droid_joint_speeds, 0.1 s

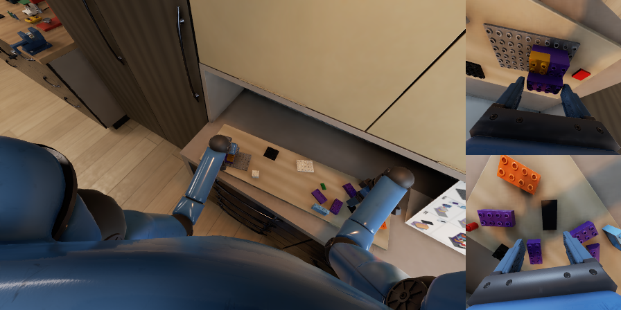R joints 32 15 88 0 -103 -72, 457 -453 818, 0 0 -100, -64 77 0, 76. L joints -10 4 99 -3 -74 7, 568 146 836, 50 -3 -86, 5 100 0, 73. Torso joints 686. Base. Camera 96 16 1596, 50 12 -86, 23 -97 0

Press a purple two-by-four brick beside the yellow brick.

[0.35, 0.43, -0.67, -0.01, 0.26, 0.07, 0.19, 0.00, 0.00, -0.01, 0.00, 0.00, 0.00, 0.20, 0.000, 0.000, 0.000, 0.00]
